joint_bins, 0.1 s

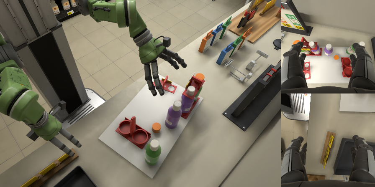R joints 12 -26 73 68 125 148 102, 451 -255 137, 5 7 -100, 99 13 6, 126, tips 18 -74 147, 18 74 147, -18 74 147, -18 -74 147. L joints -14 -26 96 46 11 -86 132, 634 121 283, 71 6 -70, 8 -100 0, 126, tips 18 74 147, 18 -74 147, -18 -74 147, -18 74 147. Torso joints 797. Base. Camera 831 -274 806, -36 44 -82, 76 65 2

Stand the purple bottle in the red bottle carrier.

128 128 128 128 128 128 128 255 128 128 128 128 128 128 128 128 128 128 128 128 128 133 120 124 125 136 127 223 128 125 128 128 131 128 128 131 128 128 125 128 128 128 128 128
